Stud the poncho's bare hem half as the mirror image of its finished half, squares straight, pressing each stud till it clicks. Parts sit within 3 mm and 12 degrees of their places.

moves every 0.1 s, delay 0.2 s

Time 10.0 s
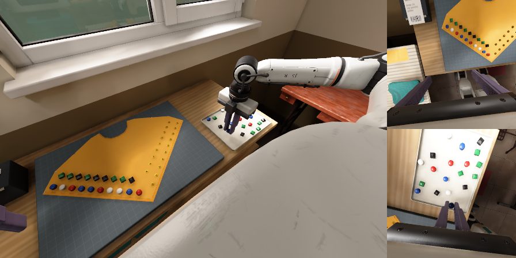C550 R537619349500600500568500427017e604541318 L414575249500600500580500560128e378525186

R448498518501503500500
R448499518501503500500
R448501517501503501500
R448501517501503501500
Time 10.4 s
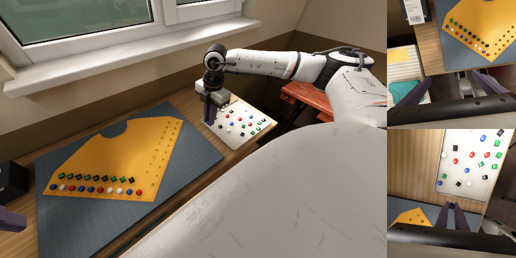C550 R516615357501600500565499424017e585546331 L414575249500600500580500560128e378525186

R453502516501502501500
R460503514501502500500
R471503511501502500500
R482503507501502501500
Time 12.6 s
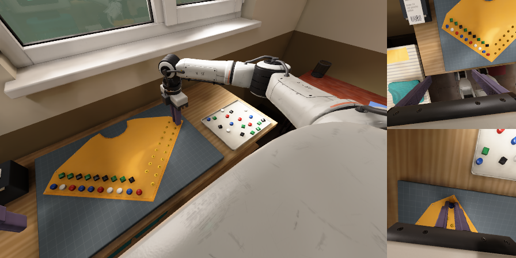C550 R483626368500600501559501419017e552553338 L414575249500600500580500560128e378525186

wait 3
R501515499
R501517499
hold
hold
R500511500
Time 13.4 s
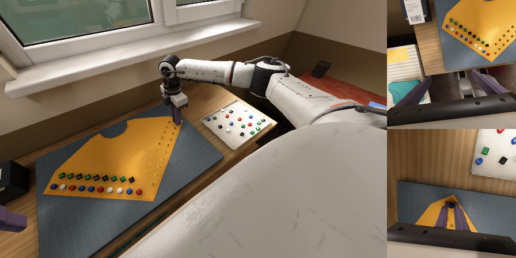C550 R483626368500600501559501419017e551554338 L414575250500600500580500560128e378525186

R500506500
R500503500
R500501500500500500510
R500500500500500500507
hold
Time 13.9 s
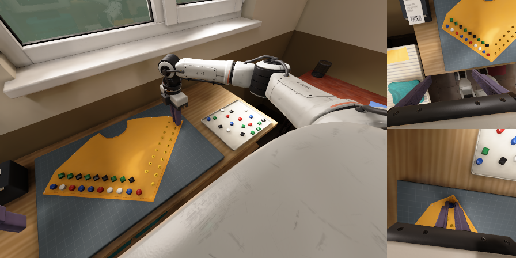C550 R483626367500600500559500419017e552553337 L414575249500600500580500560128e378525186

hold
R500499500
R500492500
R501484500500500500504
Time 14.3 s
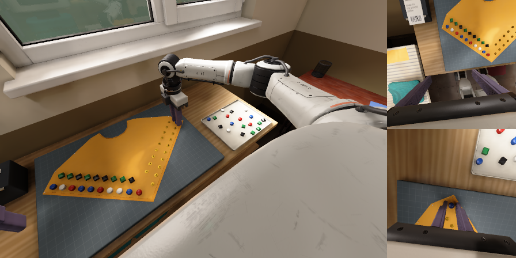C550 R483626367500600500559500419027e552553337 L414574249500600500580500560128e378525186

R507483499
R516487498
R528490496
R538492494
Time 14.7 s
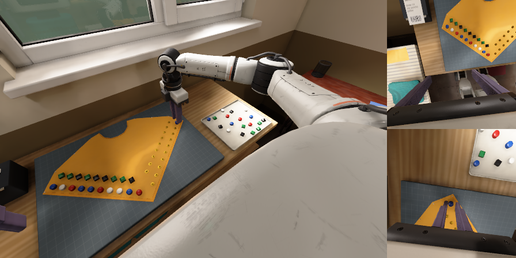C550 R484621367500600500559500419024e553551338 L414575249500600500580500560128e378525186

R546495493
R551498492
R552500492
R552502492
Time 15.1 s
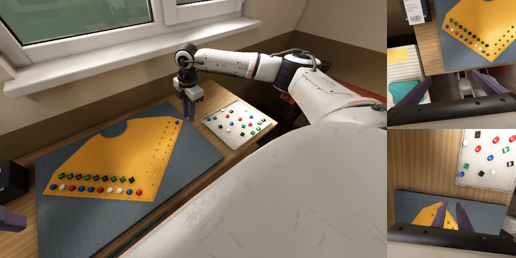C550 R500617364500600501559501419028e570549336 L414575249500600500580500560128e378525186

R552503492
R551504492
R546507493
R540509494
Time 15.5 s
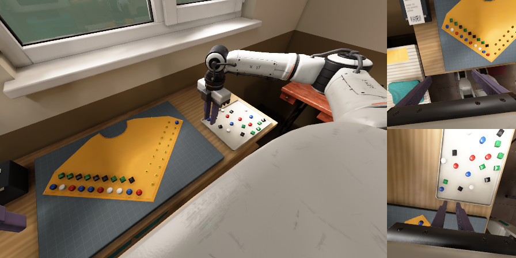C550 R523617360500600501559501419028e591546328 L414575249500600500580500560128e378525186

R529510496
R518508497
R509505498
hold
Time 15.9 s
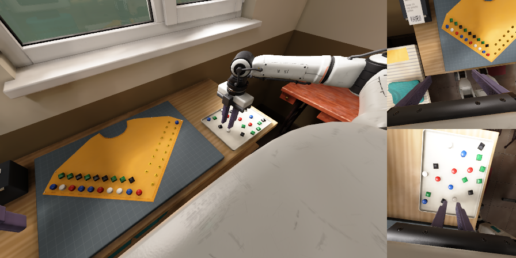C550 R540621358500600501559500419028e603542319 L414575249500600500580500560128e378525186

hold
hold
R500510501
R500519501
